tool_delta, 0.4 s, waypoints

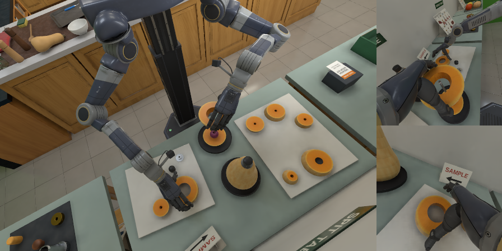R -135 811 132, 32 94 10, 45 -6 -89, 96, tips 15 -32 110, 21 126 110, 4 126 111, -12 126 109, -28 117 92. L 20 634 393, -35 94 4, 36 10 93, 96, tips 17 22 118, 21 -114 120, 4 -112 122, -13 -107 121, -28 -105 102. Base. Camera 866, -12 87 48, 99 14 0

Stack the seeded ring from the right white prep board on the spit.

R489498531500499501500t500503504i500493506m500492507r500492506l501492507 L471509577500500500500t496489503i500515505m501507501r502508502l500500500 B500500500
